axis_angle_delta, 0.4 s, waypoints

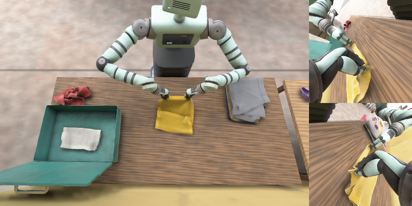R 446 -82 89, 16 0 -99, -4 100 -1, 1, tips 12 32 106, 18 46 106, 3 45 107. L 445 88 91, 16 0 -99, 0 100 0, 0, tips 12 -33 104, 18 -44 105, 4 -44 106. Base. Camera 854 -129 1135, -33 -1 -94, -1 100 -1

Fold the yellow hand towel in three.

right position: 0.3 -0.1 0.9; rotation: -0.14 -0.99 0.02 0.4; gripper: 0.0; thumb: 0.6 3.8 -2.2; index: -0.2 -2.4 -1.4; middle: 0.2 -1.7 -0.9
left position: 0.2 0.1 0.9; rotation: -0.03 -1.00 -0.02 0.5; thumb: 0.5 -3.3 -2.0; index: -0.2 2.1 -1.2; middle: 0.0 1.5 -0.8
base: 0.0 0.0 0.0
